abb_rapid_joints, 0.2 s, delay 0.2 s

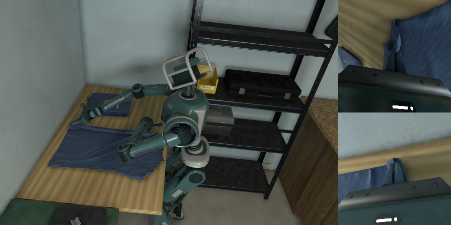R joints 77 14 -108 43 38 -26 -108, 767 -160 847, 82 3 -57, 5 -100 1, 3. L joints 64 11 -97 118 50 -61 -69, 252 -135 850, 1 -55 -83, 0 83 -55, 4. Torso joints 385. Base. Camera 136 1354 2025, -1 -83 -55, -99 -5 9
T_ROB_R: MoveAbsJ [76.9,13.9,-108.2,42.7,37.7,-26.0,-107.9], vmax, fine, tool0;
T_ROB_R: g_MoveTo 2.9;
T_ROB_L: MoveAbsJ [63.7,11.3,-96.6,118.4,49.6,-61.0,-68.6], vmax, fine, tool0;
T_ROB_L: g_MoveTo 3.6;
Set_torso [384.5];
Set_base [0.0,0.0,0.0];

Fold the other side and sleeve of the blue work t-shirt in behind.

T_ROB_R: MoveAbsJ [76.1,11.2,-108.2,40.3,38.2,-25.2,-108.9], vmax, fine, tool0;
T_ROB_R: g_MoveTo 0.0;
T_ROB_L: MoveAbsJ [64.2,16.0,-97.6,121.8,50.2,-60.6,-70.0], vmax, fine, tool0;
T_ROB_L: g_MoveTo 1.3;
